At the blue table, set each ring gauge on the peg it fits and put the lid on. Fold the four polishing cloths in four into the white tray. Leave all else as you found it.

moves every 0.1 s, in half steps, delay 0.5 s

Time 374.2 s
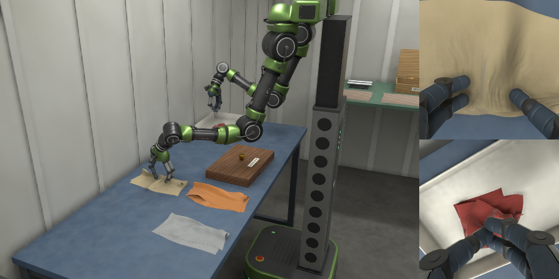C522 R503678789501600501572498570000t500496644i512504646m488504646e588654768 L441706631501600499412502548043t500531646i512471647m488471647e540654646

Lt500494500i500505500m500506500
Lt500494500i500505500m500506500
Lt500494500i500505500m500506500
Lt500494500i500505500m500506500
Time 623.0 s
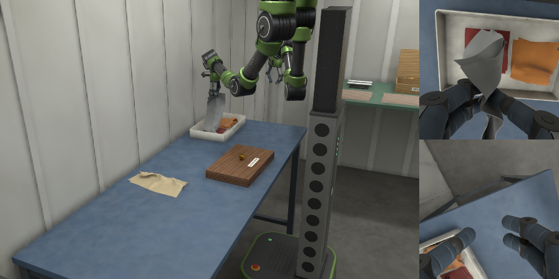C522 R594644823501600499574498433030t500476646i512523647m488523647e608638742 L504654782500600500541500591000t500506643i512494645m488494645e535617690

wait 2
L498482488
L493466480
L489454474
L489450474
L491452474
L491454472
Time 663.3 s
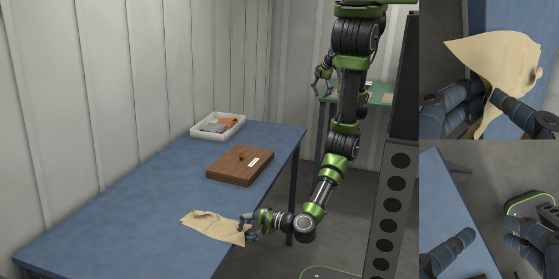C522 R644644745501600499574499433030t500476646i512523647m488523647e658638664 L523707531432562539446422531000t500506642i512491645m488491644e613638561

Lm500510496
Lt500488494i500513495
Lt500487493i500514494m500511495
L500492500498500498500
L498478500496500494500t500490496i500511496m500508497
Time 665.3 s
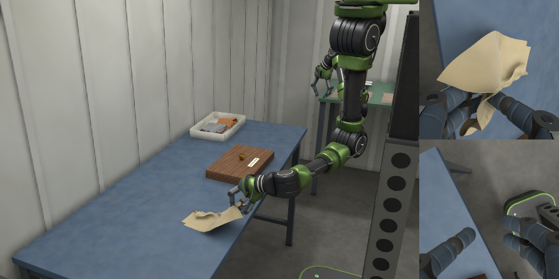C522 R644644745501600499574499433030t500476646i512523647m488523647e658638664 L516684535453584528429446544000t500505642i512492646m488492645e621638566

L459418533487508480500
L459418533487508480500
L461418533485508478500
L465420533487510480500
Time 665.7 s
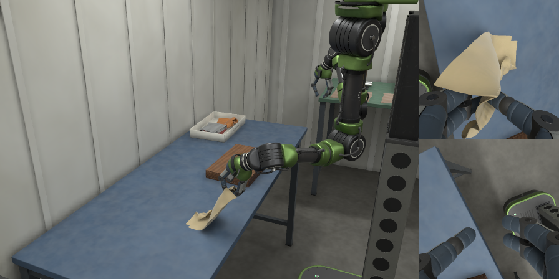C522 R644644745501600499574499433030t500476646i512523647m488523647e658638664 L510671539467592521423461551000t500504642i512492646m488492645e616638561

L469422535489510484500
L475424535492510488500
L479426535492512490500
L481426535492512490500
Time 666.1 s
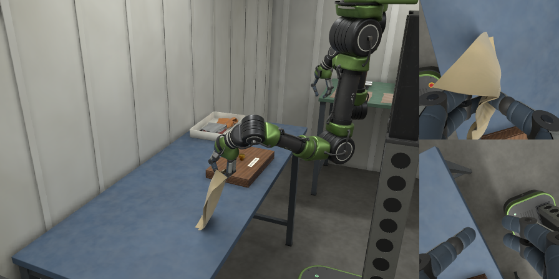C522 R644644745501600499574499433030t500476646i512523647m488523647e658638664 L503657545479597515422474557000t500504642i512492646m488492645e604638556

L483426537492512488500
L487440530494510490500
L493464518496506494500
hold
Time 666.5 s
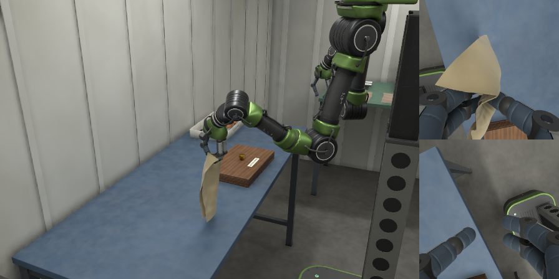C522 R644644745501600499574498433030t500476646i512523647m488523647e658638664 L497644551490599508423487563000t500504642i512492646m488492645e589635553

hold
hold
hold
hold
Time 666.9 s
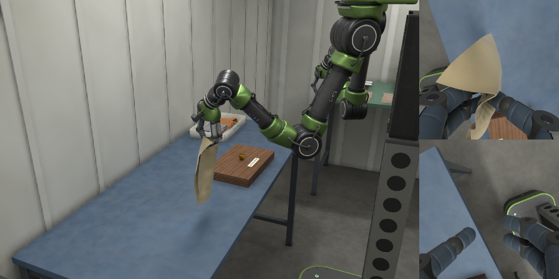C522 R644644745501600499574499433030t500476646i512523647m488523647e658638664 L494632557496600503427495569000t500504642i512492646m488492645e576631553

hold
hold
hold
hold
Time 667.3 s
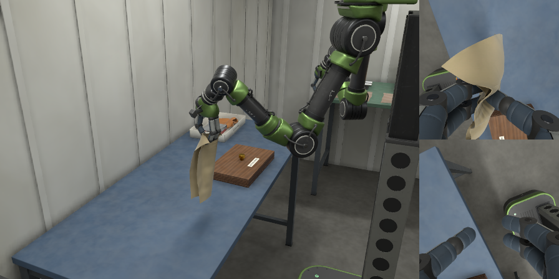C522 R644644745501600499574499433030t500476646i512523647m488523647e658638664 L494630558497600503428496569000t500504642i512492646m488492645e574630553

hold
hold
hold
hold
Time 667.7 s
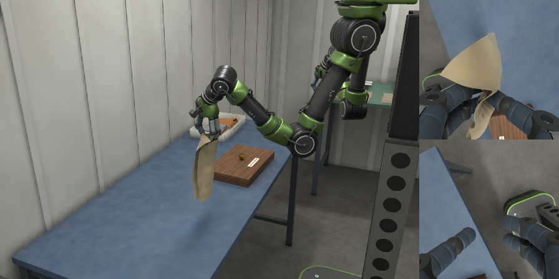C522 R644644745501600499574498433030t500476646i512523647m488523647e658638664 L493630558497600503428496569000t500504642i512492646m488492645e574630553

hold
hold
hold
hold
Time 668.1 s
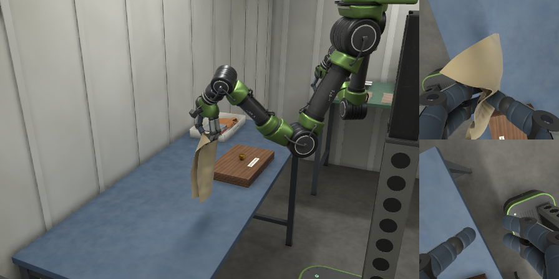C522 R644644745501600499574499433030t500476646i512523647m488523647e658638664 L494630558497600503428496569000t500504642i512492646m488492645e574630553

hold
hold
hold
B502498500
B507493500
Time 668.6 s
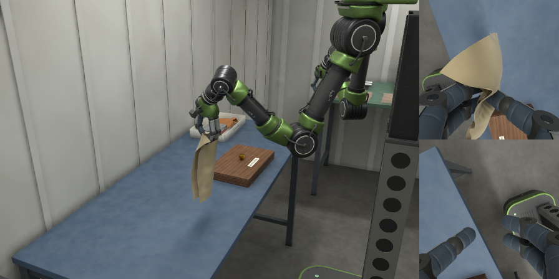C522 R644644745501600499574499433030t500476646i512523647m488523647e658638664 L494630558497600503428496569000t500504642i512492646m488492645e574630553

B513486500
B520479500
B526473500
B532467500
B536461499
B540457499
B544454500
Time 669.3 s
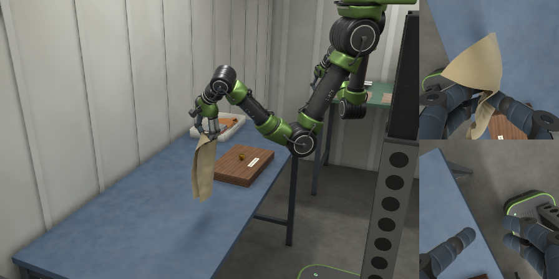C522 R643643747501600499574499433030t500476646i512523647m488523647e657638667 L493630560497600503428496569000t500504642i512492646m488492645e572630557

B547451500
L502498500 B549449500
B550448500
B551447500
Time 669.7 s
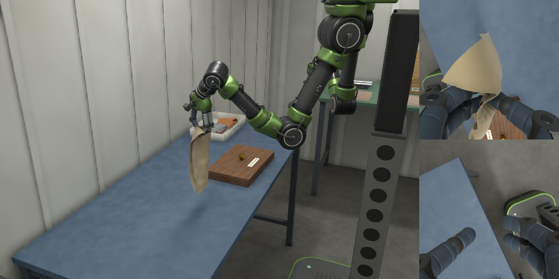C522 R637643765501600499574499433030t500476646i512523647m488523647e651638685 L487630579497600503428496569000t500504642i512492646m488492645e567630574

B550447499
B548449499
B545452500
B542456500
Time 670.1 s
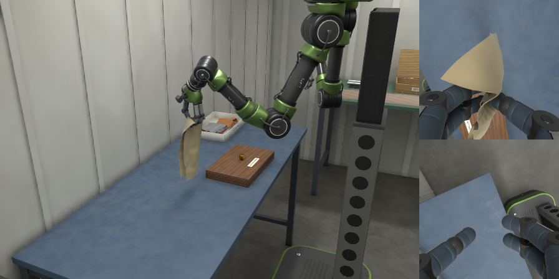C522 R628643792501600499574499433030t500476646i512523647m488523647e643638711 L478630605497600503428496569000t500504642i512492646m488492645e558630601

B539460500
B534465500
B529470500
B523476500
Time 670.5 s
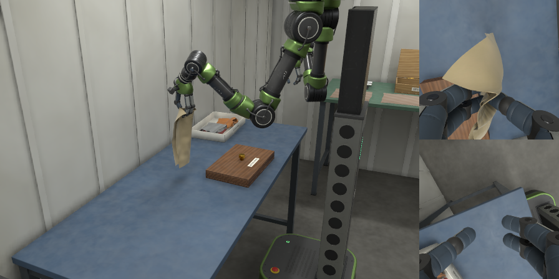C522 R619644821501600499574498432030t500476646i512523647m488523647e633638740 L468630635497600503428496570000t500504642i512492646m488492645e548630629

B517482500
B510489500
hold
hold
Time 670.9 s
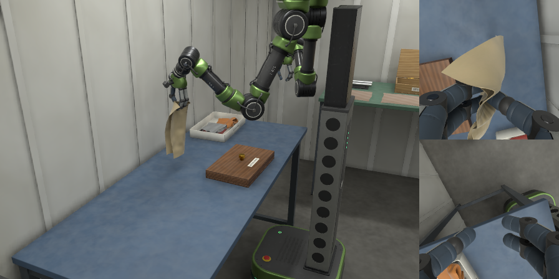C522 R612644843501600499574498432030t500476646i512523647m488523647e626638762 L461630657497600502428496569000t500504642i512492646m488492645e541630652

hold
hold
hold
hold
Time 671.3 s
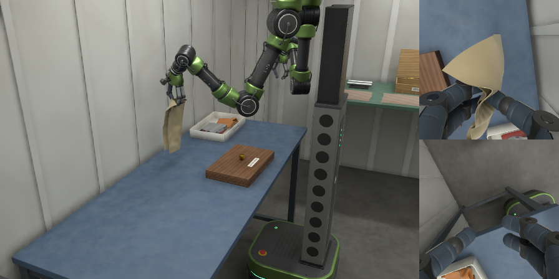C522 R608644854501600499574498432030t500476646i512523647m488523647e622638772 L457630668497600502428496570000t500504642i512492646m488492645e537630662

hold
hold
hold
hold
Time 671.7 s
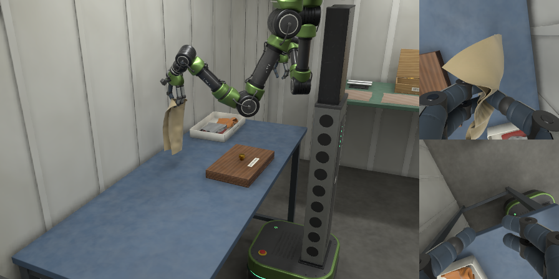C522 R608643853501600499574499432030t500476646i512523647m488523647e622638772 L457630666497600503428496569000t500504642i512492646m488492645e537630662

hold
hold
hold
hold
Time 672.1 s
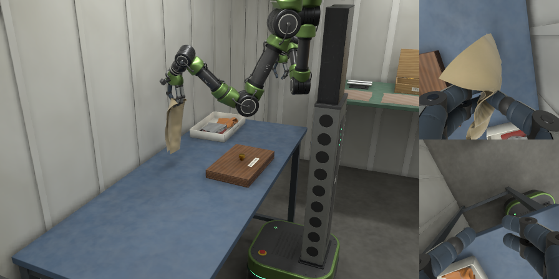C522 R608644854501600499574498432030t500476646i512523647m488523647e622638773 L457630667497600503428496570000t500504642i512492646m488492645e537630662

L515498535500512500500
L526496571500524500500
L536496601500534500500
L538494607500536500500
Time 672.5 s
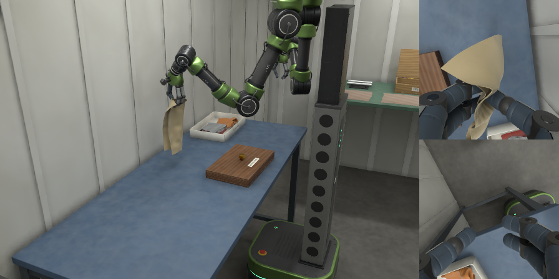C522 R608644853501600499574499432030t500476646i512523647m488523647e622638773 L457630667497600503428496569000t500504642i512492646m488492645e537630662

L538494609500538500500
L536494607502538500500
L536496605502538500500
L538496605502536500500
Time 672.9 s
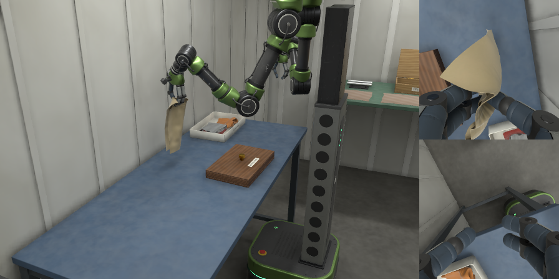C522 R608644853501600499574499432030t500476646i512523647m488523647e622638773 L459630672497600503432496574000t500504642i512492646m488492645e538631664

L540496605500536500500
L540496605500536500500
L542498605500534500500
L544498605500534498500
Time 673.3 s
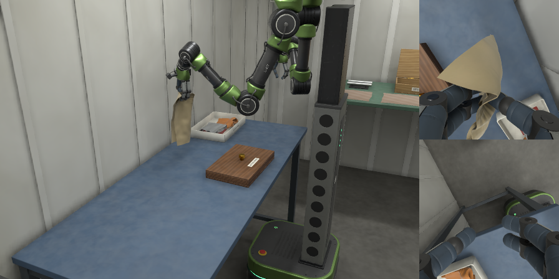C522 R608644853501600499574498432030t500476646i512523647m488523647e622638772 L465629691498600503450496587000t500504642i512492646m488492645e539631670

L546498604500532498500
L544498603500532500500
L544498603502532500500
L544498603502532500500
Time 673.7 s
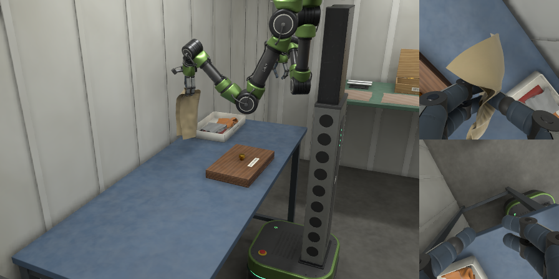C522 R608644853501600499574499432030t500476646i512523647m488523647e622638772 L471629709498600503470497595000t500504642i512492646m488492645e540631676

L546498602500532500500
L546498602500532500500
L543498599500534500500
L541500595500532500500
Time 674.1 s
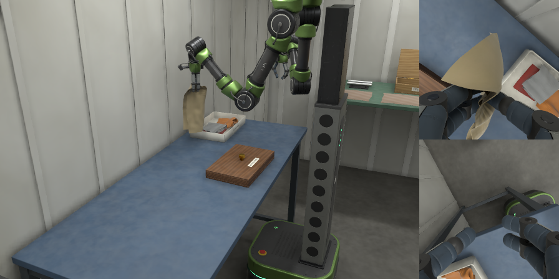C522 R608644853501600499574498432030t500476646i512523647m488523647e622638772 L479629728499600502490498599000t500504642i512492646m488492645e540630683

L539500587500528500500
L537500579500522500500
L534498571500518500500
L532500565500516500500
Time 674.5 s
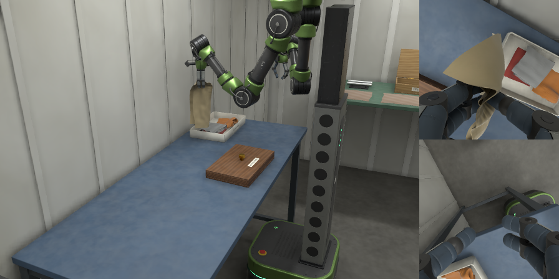C522 R608644853501600499574498432030t500476646i512523647m488523647e622638772 L486629746500600502509498600000t500504642i512492646m488493645e540629690

L530500561500514500500
L528502557500514500500
L524502551500512500500
L522504545500510500500
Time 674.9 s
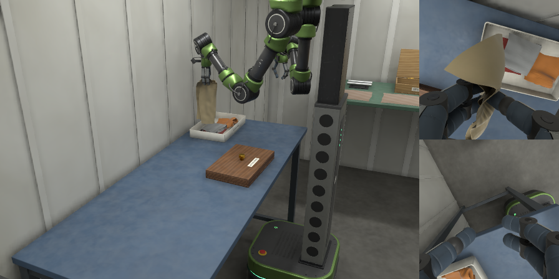C522 R608644854501600499574498432030t500476646i512523647m488523647e622638772 L493629762500600501526499596000t500504642i512492646m488493645e540626699

L519508537
L517508531500504500500
L515510525500504500500
L513510524
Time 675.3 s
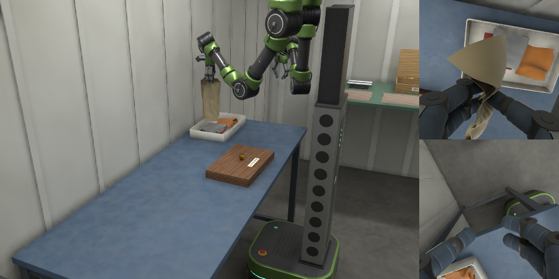C522 R608644854501600499574498432030t500476646i512523647m488523647e622638772 L499629773500600500535500594000t500504642i512493646m488493645e540623705

L509506516502502500500
hold
hold
hold
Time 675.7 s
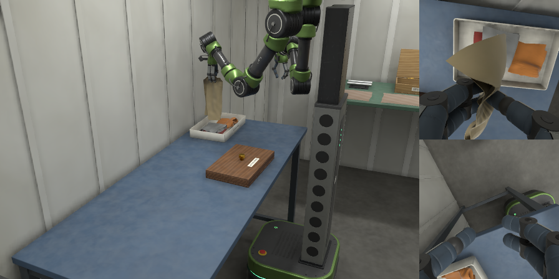C522 R608644854501600499574498432030t500476646i512523647m488523647e622638772 L502631781500600500539500592000t500504642i512493646m488493645e541622709

hold
hold
hold
L500498496
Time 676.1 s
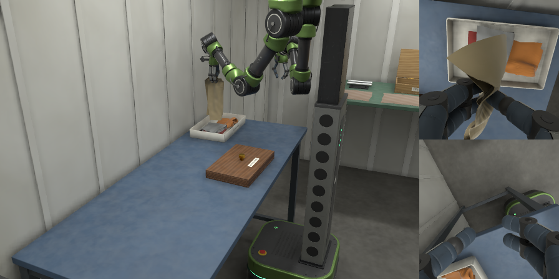C522 R608644854501600499574498432030t500476646i512523647m488523647e622638772 L503632785500600500541500591000t500504642i512493646m488493645e542621710

hold
hold
L502498496
hold
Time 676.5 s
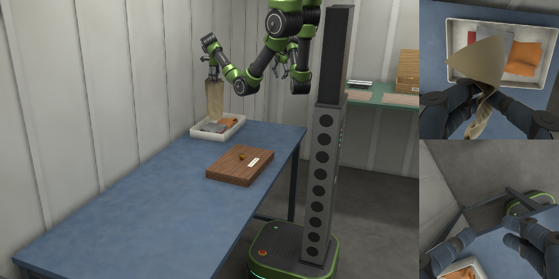C522 R608644854501600499574498432030t500476646i512523647m488523647e622638772 L503632785500600500541500591000t500504642i512493646m488493645e542621710

L502498496
hold
hold
hold
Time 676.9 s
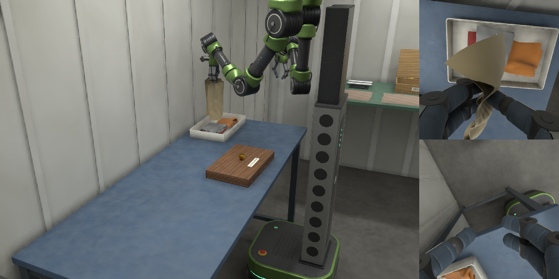C522 R608644854501600499574498432030t500476646i512523647m488523647e622638772 L503632784500600500541500591000t500504642i512493646m488493645e542621710

hold
hold
hold
L502510496
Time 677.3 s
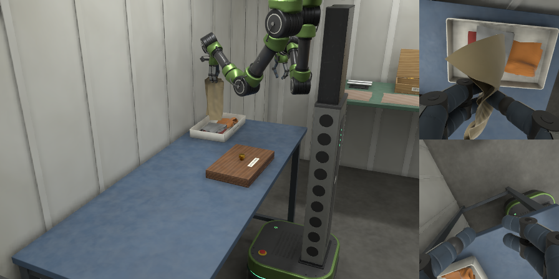C522 R608644854501600499574498432030t500476646i512523647m488523647e622638772 L503632784500600500541500591000t500504642i512493646m488493645e542621710

L504522498
L504530498
L506532498
L504532498
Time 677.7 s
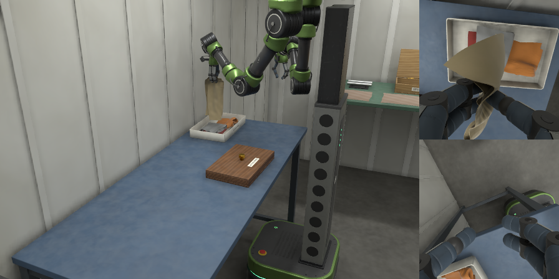C522 R608644854501600499574498432030t500476646i512523647m488523647e622638772 L503632784500600500541500591000t500504642i512493646m488493645e542621710

L506532498
L506530502
L508530504
L508530508
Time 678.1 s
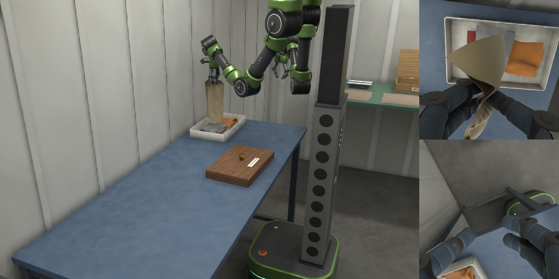C522 R608644854501600499574498432030t500476646i512523647m488523647e622638772 L504636784500600500541500591000t500504642i512493646m488493645e543622709

L508528510
L508526512
L508524514
L511520518
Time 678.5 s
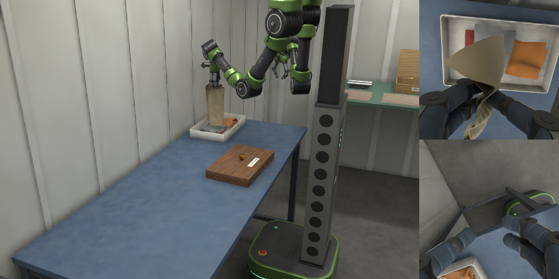C522 R608644854501600499574498432030t500476646i512523647m488523647e622638772 L505641785500600500541500591000t500504642i512493646m488493645e544624707

L513516524
L515512529
L517508531
L517506533
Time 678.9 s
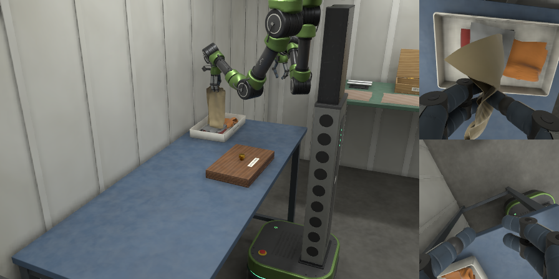C522 R608644854501600499574498432030t500476646i512523647m488523647e622638772 L506647787500600500541500591000t500504642i512493646m488493645e546624707

L517504535
L517506535
L517504535
L517504535
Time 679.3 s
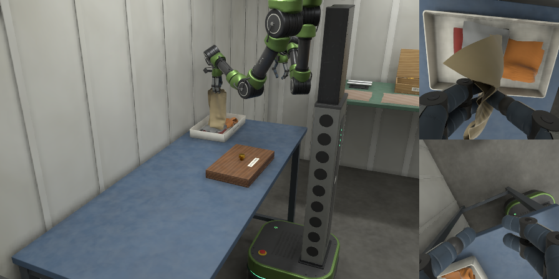C522 R608644854501600499574498432030t500476646i512523647m488523647e622638772 L508650792500600500541500591000t500504642i512493646m488493645e547624708

L515504533
L515504533
L515504531
L515504529
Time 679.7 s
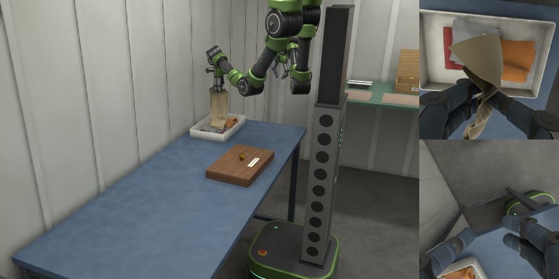C522 R608644854501600499574498432030t500476646i512523647m488523647e622638772 L511651798500600500541500591000t500504642i512493646m488493645e547622712

L513502530
L513500530
L513502528
L513502528
